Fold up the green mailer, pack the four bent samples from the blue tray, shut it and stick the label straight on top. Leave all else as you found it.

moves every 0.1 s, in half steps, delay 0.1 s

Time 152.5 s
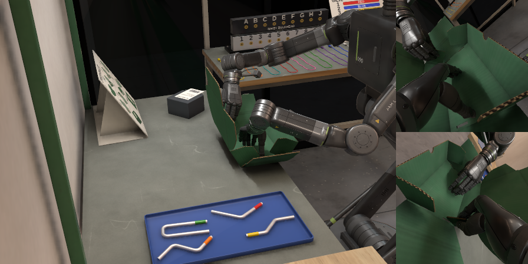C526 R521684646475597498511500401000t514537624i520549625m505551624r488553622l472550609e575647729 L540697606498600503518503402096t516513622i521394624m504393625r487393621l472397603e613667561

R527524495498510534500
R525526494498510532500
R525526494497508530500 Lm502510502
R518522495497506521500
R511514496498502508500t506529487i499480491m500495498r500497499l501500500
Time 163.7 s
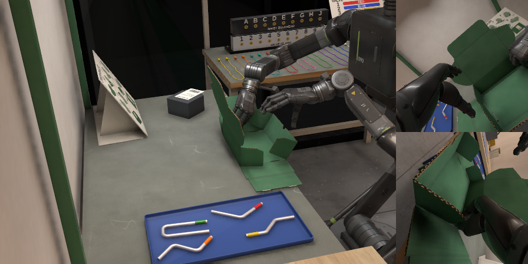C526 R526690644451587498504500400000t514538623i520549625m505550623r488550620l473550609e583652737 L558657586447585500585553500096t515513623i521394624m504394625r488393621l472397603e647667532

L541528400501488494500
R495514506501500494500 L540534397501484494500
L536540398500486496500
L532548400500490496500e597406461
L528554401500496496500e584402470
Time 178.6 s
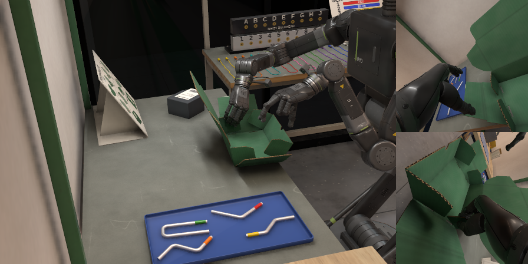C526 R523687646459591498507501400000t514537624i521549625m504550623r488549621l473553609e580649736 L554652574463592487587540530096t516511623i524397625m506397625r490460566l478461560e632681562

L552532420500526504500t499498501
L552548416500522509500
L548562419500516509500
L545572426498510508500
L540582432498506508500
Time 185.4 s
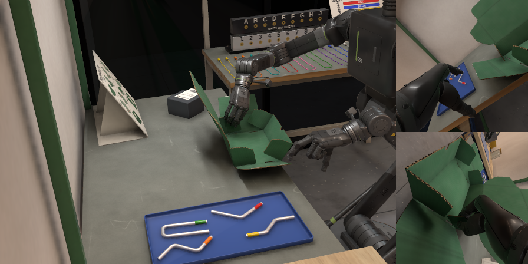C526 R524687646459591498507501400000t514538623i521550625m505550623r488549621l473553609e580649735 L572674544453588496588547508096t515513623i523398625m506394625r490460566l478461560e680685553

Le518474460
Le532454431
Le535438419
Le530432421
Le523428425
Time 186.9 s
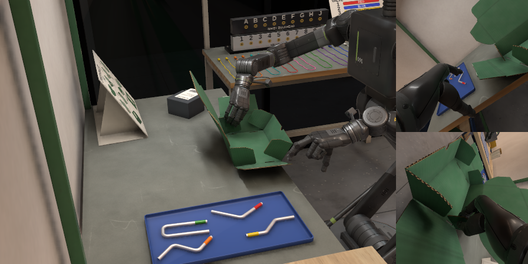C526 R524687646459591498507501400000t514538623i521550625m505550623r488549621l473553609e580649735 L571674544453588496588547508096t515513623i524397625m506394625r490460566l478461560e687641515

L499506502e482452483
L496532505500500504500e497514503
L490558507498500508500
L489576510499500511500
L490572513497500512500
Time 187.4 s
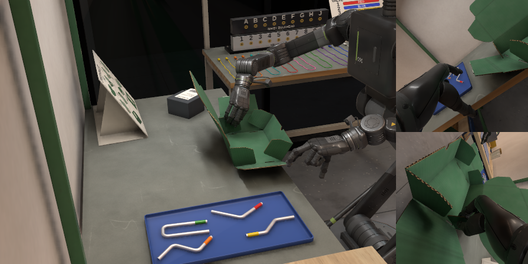C526 R524687646459591498507501400000t514538623i521550625m505550623r488549621l473553609e580649735 L570682545450587495586550508096t515513623i524397625m506394625r490460566l478461560e685638513

Rt502529486m500494497 L492556523498496510500
L493530534498492510500
L493494549498486508500
L497468560499482506500
L497452565498480504500e466558540
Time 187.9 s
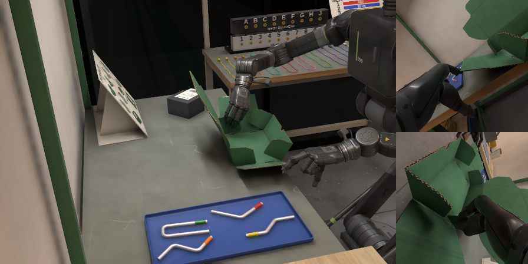C526 R524687646459591498507501400000t514538623i521550625m505550623r488549621l473553609e580649735 L568690552444582491581557513096t515513623i523397625m506394625r490460566l478461560e687660526

L496448566498480504500i501497499
L494452570499482502500
L494460572499482502500i502497499
L492466575499482502500
L491472577497482501500
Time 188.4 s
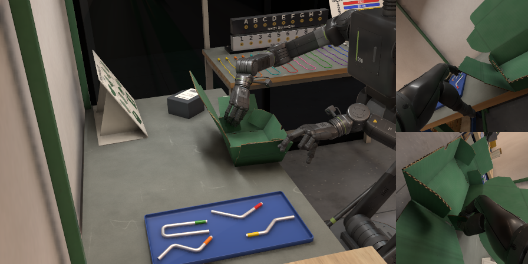C526 R524687646459591498507501400000t514538623i521550626m505550623r488549620l473553609e580649735 L567678568443580481576560526096t515513623i523392623m506394625r490460566l478461560e677676539

L492478580497482501500e435558598
R500500500499500502500 L492486580497480501500i501503501e439550604
R505506498499502511500 L492496580497478501500i501503501e445540611
R511510496497504521500 L493502574500478500500i501502501e454530604
R516514494497504525500 L496502551500486500500
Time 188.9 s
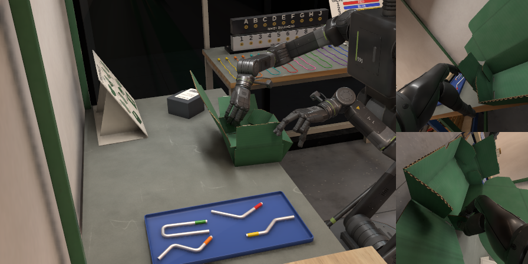C526 R524688646455589498506501400000t514538623i521550626m505550623r488549620l473553609e580650736 L565675587446579470569562538096t515513623i524394624m506394625r490460566l478461560e663690563

R514514493498504523500 L498500519500494500500
R510508493500502515500 L500500500
Li500501500
hold
Li499500500
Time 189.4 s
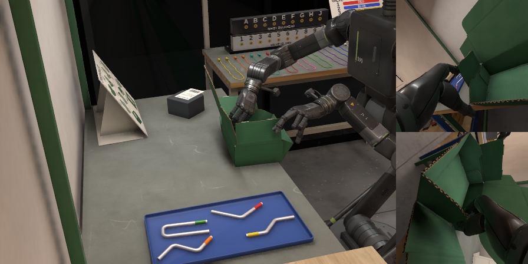C526 R526689645444583498503500400000t514538623i521550626m505550623r488548620l473553609e584653738 L565675591448579468567562541096t515513623i524396625m506394625r490460566l478461560e659692572

hold
hold
L501500498
L502500496
hold
Ri498479490 Li501500500
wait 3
R501504498
R501510498
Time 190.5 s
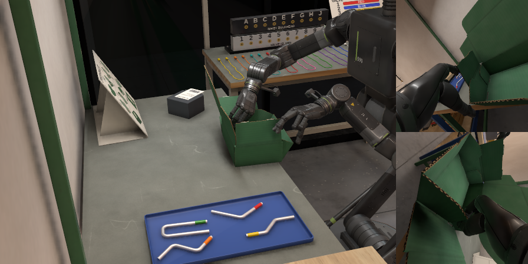C526 R526689645444583498503500400000t514538623i521550626m505550623r488548620l473553609e584653738 L565675591448579468567561541096t515513623i524394624m506394625r490460566l478461560e659692572

R501514498
R498516499500500500500
R498518499
R497520501
R497520501 Li500500499
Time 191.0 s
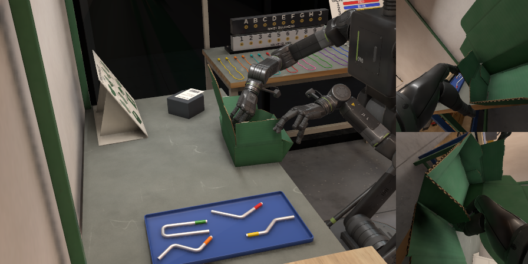C526 R526690645443582497503499400000t514538623i521550626m505549623r489548620l473553609e585654738 L566675591447579468567562541096t515513623i524394624m506394625r490460566l478461560e659692572

hold
hold
Rr500498499 Li499500500
Li500502501
R497520501 Li500504502
R497522501 Li500506502
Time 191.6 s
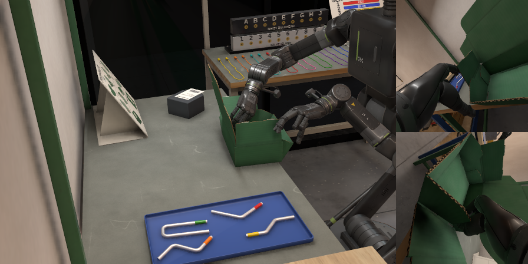C526 R526690645443582497503499400000t514538623i521550626m505549623r488548620l473553609e585654738 L566675591447579468567562541096t515513623i523396624m506394625r490460566l478461560e659692572

Li500506502
R497524501t505529486i498481491m500496498r500499500 Li500506501
Li500504501
Li500505501
hold
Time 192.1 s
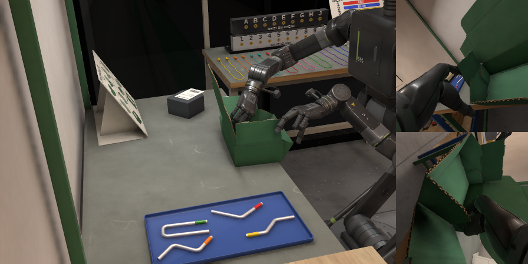C526 R526690644442582497503499400000t515538623i521550626m505549623r488548620l473553609e585654738 L566675591447579468567562541096t515513623i523403626m506394625r490460566l478461560e659692572

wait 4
Li501500500
hold
hold
Li501500500
Li501499500
hold
Li500499500
Li500499500
Li500499500
Li500498499
Li500498499
hold
hold
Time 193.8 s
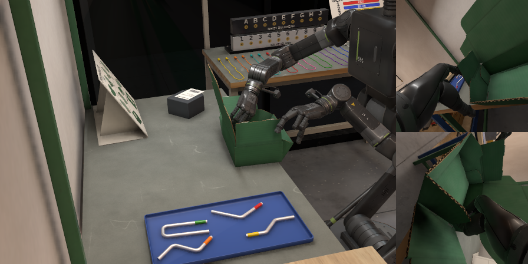C526 R526690644442582497503499400000t515538623i521551626m505549623r488548620l473553609e585654738 L566675591447579468567562541096t515513623i523402626m506394625r490460566l478461560e659692572

hold
hold
Li501501500
hold
hold
Li500501501
Li500502501
hold
Li500504501
Li500501500
hold
L496502498
Li500499500
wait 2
Li501500500
Li501501500
hold
Li500499499
hold
Li500498500
hold
Li500501500
hold
L496500500
L487500509i501500500
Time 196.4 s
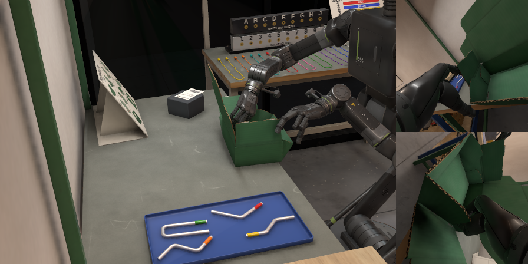C526 R526690644442582497503499400000t515538623i521551626m505549623r488548620l473553609e585654738 L566675591447579468567562541096t515513623i523404626m506394625r490460566l478461560e659692572

L475500521500498500500i501500501e466498511
L462502525500502500500i501501501e451492497
L455502517498506499500e454490485
L454504510498514499500e467490481
L455504508500518500500e481490480
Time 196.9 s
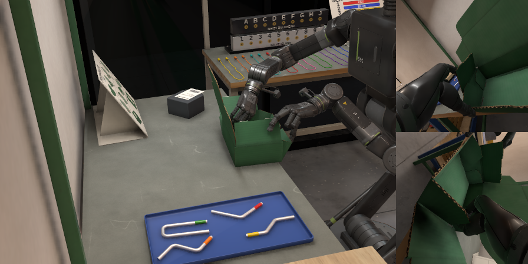C526 R526690644442582497503499400000t515538623i521551626m505549623r488548620l473553609e585655738 L559675595447578468568562539096t515513623i523404627m506394625r490460566l478461560e652691572

L459506508500524500500t500499501i501500500e497492479
L461508509500530500500e503492469
L470512508501536498500t501497501i502499500
L477514507501536494500
L481514507503536488500t502496501i503499499
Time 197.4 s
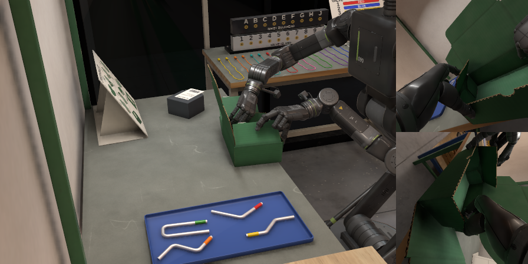C526 R526690644442582497503499400000t515538623i521551626m505549623r488548620l473553609e585654738 L551677597441579481575562523096t514514622i522403627m506394625r490460566l478461560e650689565

L482518510503534484500i503499499
L481524509504530477500i502499500
L481530509504524471500t503495502
L480530504504514467500i501502501
L482528501502508466500t502494502
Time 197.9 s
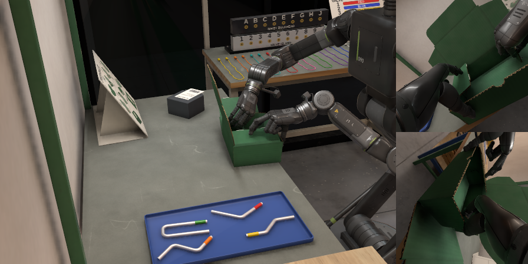C526 R526690644442582497503499400000t515538623i521551626m505549623r488548620l473553609e585654738 L548682600453588497588547505096t515514622i524400626m506394625r490460566l478461560e646684555

L485518500501504474500t501494502
Lt501494501
Lt501495501
Lt501495501m500502501
Li500499500
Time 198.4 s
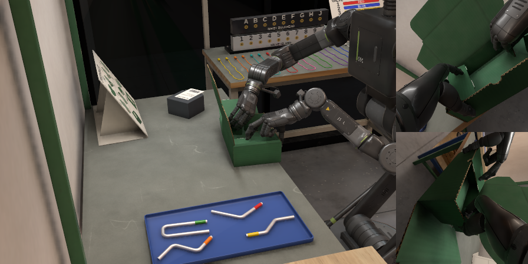C526 R526690644442582497503499400000t515538623i521551626m505549623r488548620l473553609e585654738 L547684600465594499594535503096t516512623i524402626m506392625r490460566l478461560e639681554

Lt500496501m500503501
Li499499499
Li499496498
Li499494498m500504501
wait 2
Li500499500m500505501
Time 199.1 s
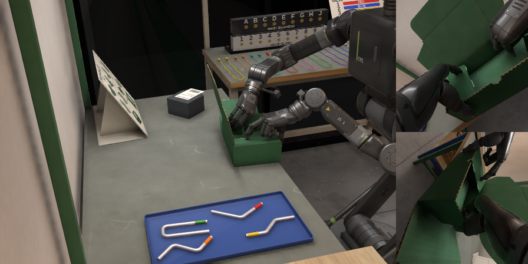C526 R526690644442582497503499400000t515538623i521551626m505549623r488548620l473553609e585654738 L547684600465594499594535503096t516512623i523395624m506392625r490460566l478461560e639681554

Lt500496500
hold
hold
Lt499496501m500506502
hold
Lm500507502
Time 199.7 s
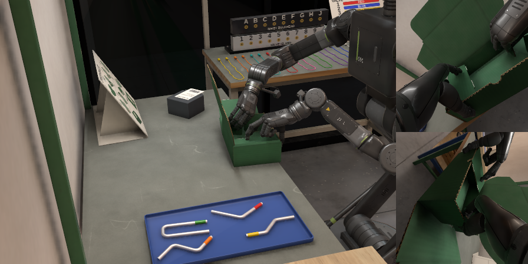C526 R526690644442582497503499400000t515538623i521551626m505549623r488548620l473553609e585654738 L547684600465594499593535503096t515512622i523394624m506392625r490460566l478461560e640681554

hold
hold
hold
Lm501507501
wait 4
Lm500507501
hold
hold
hold
Lt499496501m499507501
hold
hold
Lm499507500
hold
hold
Lt499495501m500507501
hold
L497506497
Lt500496501
Lm499507502
hold
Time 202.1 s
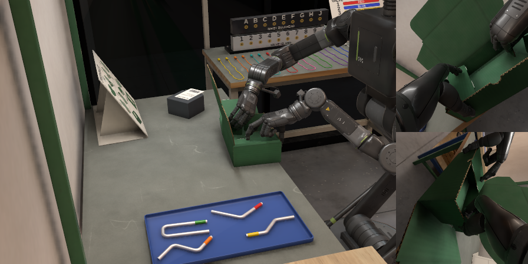C526 R526690644442582497503499400000t515538623i521551626m505549623r488548620l473553609e585654738 L547684600465594499594535503096t515512622i523394624m507394625r490460566l478461560e639681554

Lm499506502
hold
hold
hold
hold
Lm500505501
hold
hold
hold
Lm499504500
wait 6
Lm500504501
hold
Lt501497500
hold
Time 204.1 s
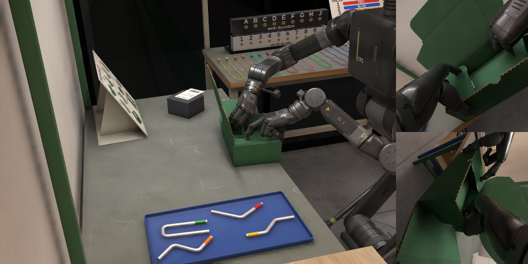C526 R526690644442582497503499400000t515538623i521551626m505549623r488548620l473553609e585654738 L547684600465594499594535503096t515511623i523394624m506394625r490460566l478461560e639681554

Lt501496501
Lt500497501
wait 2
Lm499503502
hold
Lm499503501
hold
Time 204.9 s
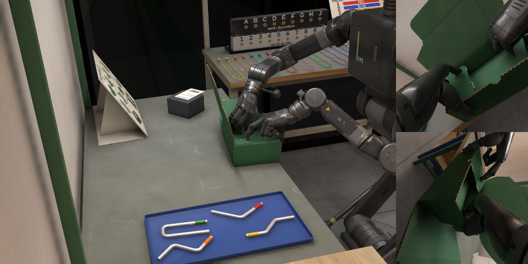C526 R526690644442582497503499400000t515538623i521551626m505549623r488548620l473553609e585654738 L547684600465594499594535503096t515512622i523394624m506394626r490460566l478461560e639681554

hold
hold
hold
Lt501496501m500502500
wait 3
Lt500496501
hold
L494504493500500491500
L492504488500500476500
L490500482500502462500e445470495
L489496482496504456500m499502501
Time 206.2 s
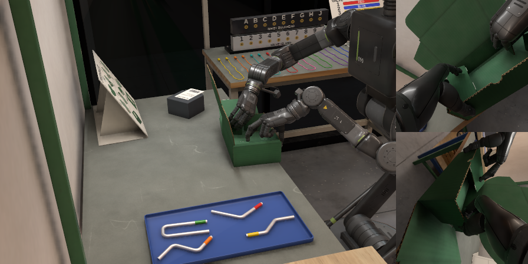C526 R526690645442582497503499400000t515538623i521551626m505550623r488548620l473553609e585654738 L547684599473596499596527503096t516510623i523394624m507395625r490460566l478461560e637680554

L492494483491506456500
L495492487489508457500m498501500
L497490488487512461500
L496488485486516463500m497501500
L498490481488522468500t499499500
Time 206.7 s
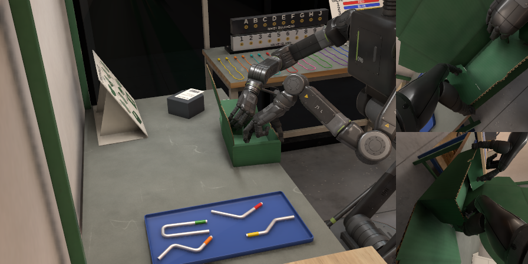C526 R526690644442582497503499400000t515538623i521551626m505550623r488548620l473553609e585654738 L547682597505600492600494494096t516509623i523394624m507393625r490460566l478461560e622671555

L496492474490528473500m497503501
L496494470494534480500
L498494466496536480500t499501500m498505501
L498496471496530485500t500504500
L498498479498518490500m497506502
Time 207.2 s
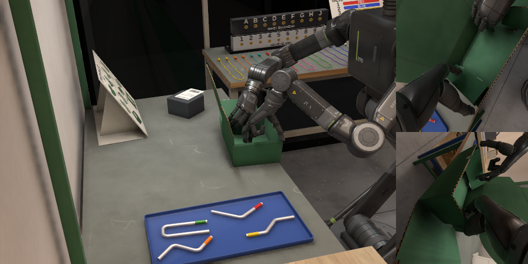C526 R526690644442582497503499400000t515538623i521551626m505550623r488548620l473553609e585654738 L547679591520596482592475469096t515509623i523394624m507391625r490460566l478461560e615663553

hold
Lm497507502
hold
L499504493498498499500t500498501i500502501m499507501
L498506490502508501500t500493501i500508501m500511500
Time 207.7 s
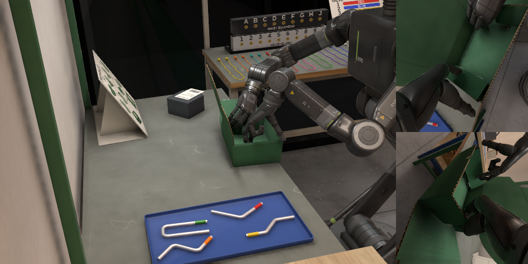C526 R526690644443582497503499400000t515538623i521551626m505550623r488548620l473553609e585654738 L547679590521596481589473463096t515512623i523394624m506392626r490460566l478461560e614661551

L496508485505522502500t500489501i500511501m500514500
L496510480509532504500t500487500i500512500
L494512480509536504500t500488500i500511500m499512500
L496512480509536504500t500488500i500511500m499513500
L496512480509534504500t500486500i500512500m499513500
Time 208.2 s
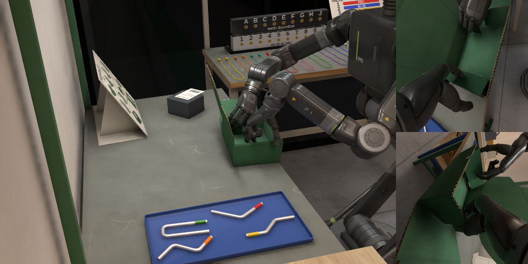C526 R526690644442582497503499400000t515538623i521551626m505549623r488548620l473553609e585654738 L545680588513598483579479443073t515495624i523412625m507402625r490460566l478461560e617662548

L495512482511534505500t500493500i500511500m499513501
L495512482511536505500t500496500i500505500m499501500
L494512484512536503500t500498500i500504500
L495514487512536503500i501500500
L493514490512536503500t500497500i500501500
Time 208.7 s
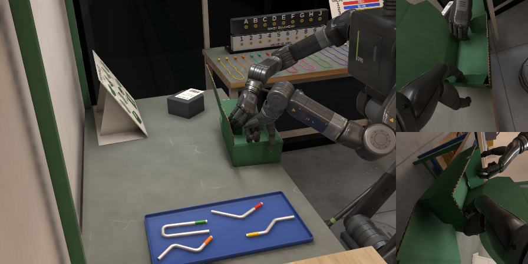C526 R526690644442582497503499400000t515538623i521551626m505550623r488548620l473553609e585654738 L544682586504599490559490420056t515485624i524421626m506406625r490460566l478461560e619662545

L493514492514538504500t500498500i500502500m500503501
L493514492514538504500t500495499i499505499m500505500r500499498l500500498
L493514492514538504500
L493514492512536503500r500500497l501500498
L493514492512536503500t500499500i500504500r500500498
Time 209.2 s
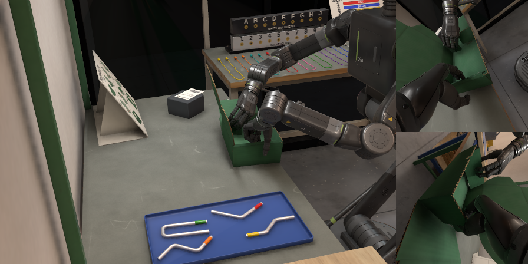C526 R526690644442582497503499400000t515538623i521551626m505550623r488548620l473553609e585654738 L542683585499600502532503405049t515479624i523421625m506411625r490459564l478461558e618660546

L496512494510530502500l500499499
L498512495506522501500
L500510496503514499500
L502510496501510498500
L501510498t500499500i500505500
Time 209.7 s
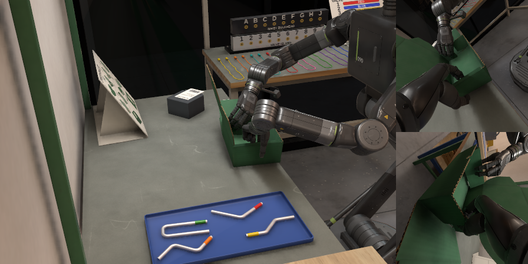C526 R526690644443582497503499400000t515538623i521551626m505550623r488548620l473553609e585654738 L541685585498599510513510401048t515479624i523421625m506411625r490459563l478460557e614658548

L503510499498506499500t500495500i500508500m500504500r500500499l501500499
L503510499498506499500t500494499i500509500m500505500
L501510498500506500500t500493499i500510499m500505500r500500499
L502510496t500493499i500510499m500505500r500499499l500500499
Lt500492499i500511499m500505500r500499498l500500499
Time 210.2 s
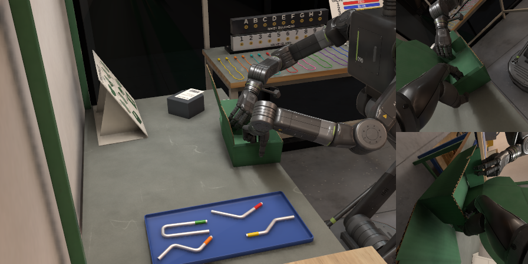C526 R526690644443582497503499400000t515538623i521551626m505550623r488548620l473553609e585654738 L541685586498599511509511401037t516472623i523425625m506416625r490459562l479460556e613658548

L502508495498502499500t499511501i500499500m500508500r500500502l500500502
Lt499513502r500500502l500500502
hold
Lr500500502l500500502
hold
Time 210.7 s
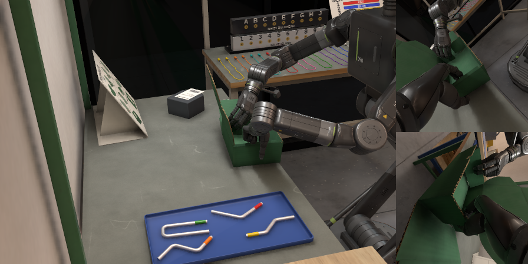C526 R526690644443582497503499400000t515538623i521551626m505549623r488548620l473553609e585654738 L541686585498599511508511401044t515481624i523422625m506423625r490459564l478460558e613658548

R499522502 L499504497496500498500t500494500i501500500m501500500r500501502l501501502
R499516502 L499504502492500498500t500494500
R497508503 L498504504490500498500
R497502503 L499504506487502499500t500496500
R497496501 L499502506487500499500t500496500i499500500
R497490501 L500502509489500499500t500496500
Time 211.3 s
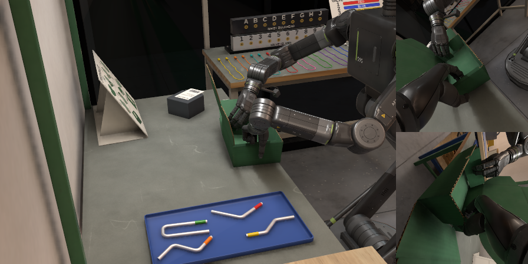C526 R526690645444583498503499400000t515538623i522551626m505550623r488548620l473553609e585654738 L541686586499600504508504400037t515474624i524422625m507422625r490460566l479461560e612658549

R497490501 L501502507492500498500t500496500
R500492500 Lt500496500
hold
Lt500497500
Lt500497500
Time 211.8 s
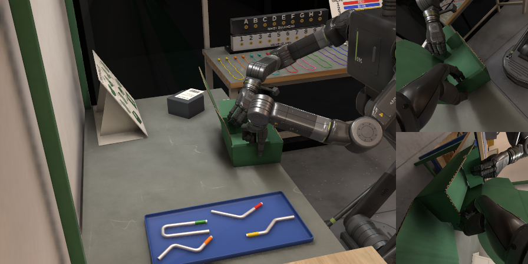C526 R525689645444583498504500400000t516538623i522551626m505550624r488549621l473553609e584653738 L541686587500600500508500400032t515469624i523421625m507422625r490460565l479461560e611657550

Lt500497500
Lt500497500
R501498498t503528487m500494497r501497498 Lt500497500
Lt500497500
L501500498t500496500
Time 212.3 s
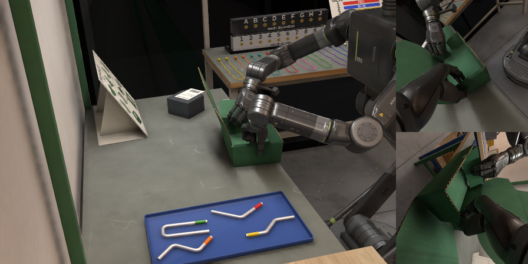C526 R525688645444583498504500400000t516538623i522551626m505550624r488549621l473553609e584653738 L541686587500600500508500400028t515464625i523421625m507422625r490460565l479461560e611657550

R503498499 Lt500500499
Lt500494498i500504500m499504500r500500499l500500499
Ll500500498
Lr500500498
Lt501493498i500503500m500504499l500499498
Lt501492498i500504500m500504499r500499498
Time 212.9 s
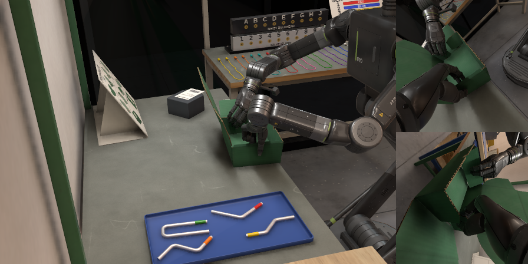C526 R525688645444583498504500400000t516538623i522551626m505550624r488549621l473553609e584653738 L541687587500600500508500400023t515462624i524423625m506424625r490460564l479461558e611657550

Lt501491497i500504499m500505499l500499498
Lt501490497i499505499m500505499r500499498
Lt501489496i499505499m500506498
Lt501488496l500500499
Lt501488495i500506499m500506498r499500499
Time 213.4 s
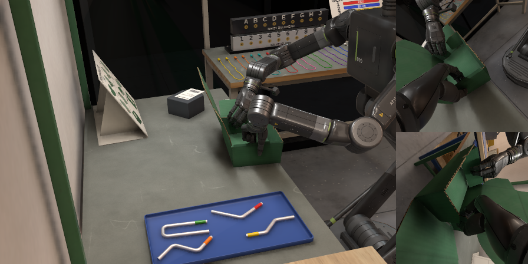C526 R525688645444583498503500400000t516538623i522551626m505550624r488549620l473553609e584653738 L541687587500600500508500400019t515460624i523426625m506426625r490459561l479460556e611657550

Rt502528487i497481491m500493496r500498499 Lt501487495
Lt501486495i500507499m500507499r500500499l500500499
Lt501486494i499507499m499507498
L503496499508500502500t501485494i499508499m499508498r500499499
L503496497517500501500t501483493l501500499
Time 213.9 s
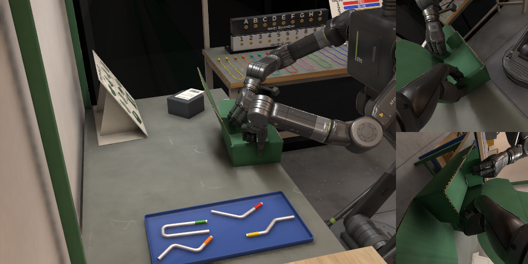C526 R525688645444583498503500400000t515538623i522551626m505550624r488549620l473553609e584653738 L541687587500600500508500400017t515459623i523427625m506427625r490459560l478460554e611657550

L503496497525500503500i499509498m500509497r500500499
L504498495527500504500t502482492r500500499
L504498495527500504500t502481492i499509498m500509497l500499499
L504498495528500502500t502480491i499509498m500509497r500500499
L503496497528500502500t502479491i499510498m500510497
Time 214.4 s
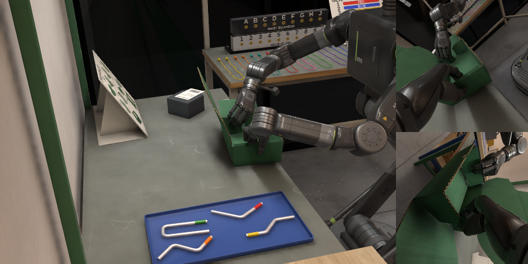C526 R525688645444583498503500400000t515538623i522551626m505550624r488549620l473553609e584653738 L541686587498598520507520402014t515458623i523428625m506429624r490458559l479459553e614660549

L503496497528500502500t502478490i499511498r500500498l500500499
L503498497527500504500t502477489m499511496
L503498497525500503500t502477489i499512497
L503498499513500501500t502476488m499512495r500499499
L501498503492500498500i499514496m500513495l500499499
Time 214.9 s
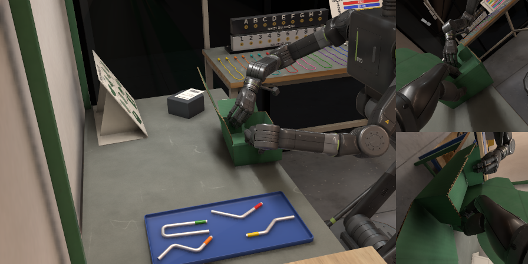C526 R525688645444583498503500400000t515538623i522551626m505550624r488548620l473553609e584653738 L542686587496591541507541409012t515456622i523428625m506429625r490458557l478459552e616663550

L502498505477500496500
L501498507473500496500
L501500507470500497500
L501502507470500497500
Rt501528486r500499500 L502502505477500498500
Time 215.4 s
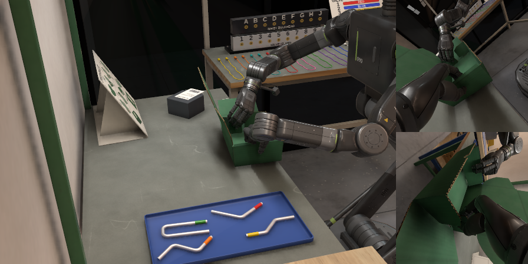C526 R525688645444583498503500400000t515538623i522551626m505550624r488548620l473553609e584653738 L541686587497597523508523403011t515455622i523429625m507430624r490457556l478458551e615661549

hold
Lt502475488i499513497m499512496r499500499
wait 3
L503506499
L503512499
L503518499
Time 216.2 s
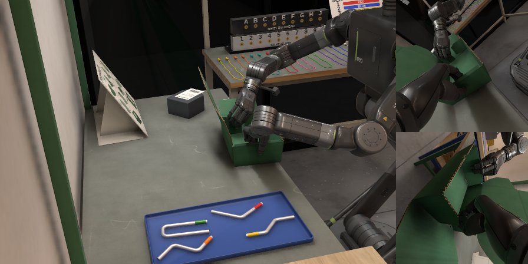C526 R525688645444583498503500400000t515538623i522551626m505550624r488548621l473553609e584653738 L542687587498599516508516402011t515456623i523430625m506431624r489457556l478458551e614660549

L502522501
Rt500527487m500493495r500498499 L502528501
L503532499t504473486i499512497
L503536499
L503538499
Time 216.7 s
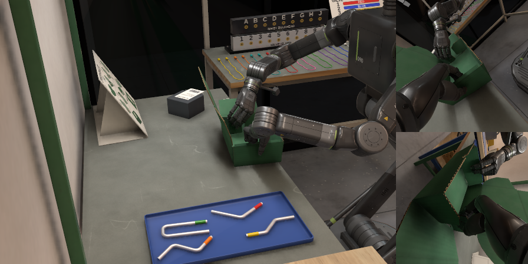C526 R525688645444583498503500400000t515538623i522551626m504550623r488548621l473553609e584653738 L541687587496598517507517402010t516456623i524431625m506431624r489457556l478458551e615660549

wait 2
Lt503476488i498510498m499510498
L503540499t502479490i499508498m499508498
Lt502482491i499507498m499507498
L502542501t501484493i499506499m500506499
hold
Lt501485494i499505500m500505499
L503542499t501486494
Li500505499
Lm499504499
hold
